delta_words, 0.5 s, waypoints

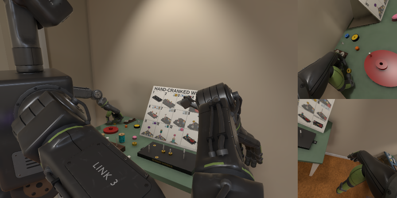R 213 296 441, -1 100 0, 84 1 54, 96, tips 15 -12 123, 21 106 124, 4 106 125, -13 107 122, -28 104 102. L -227 455 1163, -1 100 -1, -95 -1 -32, 15, tips 18 -26 106, 17 -68 108, 7 -44 74, -10 -40 66, -22 -39 59. Base. Camera 1264, 0 24 97, 100 1 0

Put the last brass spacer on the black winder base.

R right 0t500500500i500500500r500500500l500500500 L down 19 near 1 open 1t500500500i500500500m500500499r500500500l500500500 B500500500
